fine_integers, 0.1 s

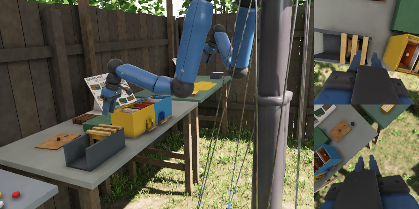R 448 -433 343, 51 -16 -85, -31 -95 0, 19. L 522 346 182, 30 8 -95, 24 -97 0, 34. Base. Camera -438 1061 505, 65 -72 -25, -75 -66 -6
44808,-43298,34278,29022,-4643,8369,1936,52247,34551,18180,-30420,-3625,-4872,3365,0,0,0

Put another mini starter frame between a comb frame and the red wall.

44807,-43313,34271,29018,-4646,8362,1936,50737,39334,17551,-30361,-3887,-4859,3366,-9,-3,-1
